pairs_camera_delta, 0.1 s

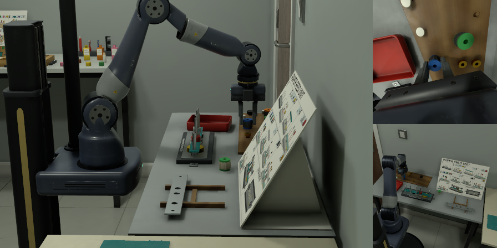R 202 -10 2044, 2 96 26, 100 0 -8, 31. Base. Camera 570, -2 -96 -27

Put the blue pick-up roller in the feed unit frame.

position x=-1 y=-18 z=-6 grip=-31 | base forward=+0 left=+0 turn_left=+0.0
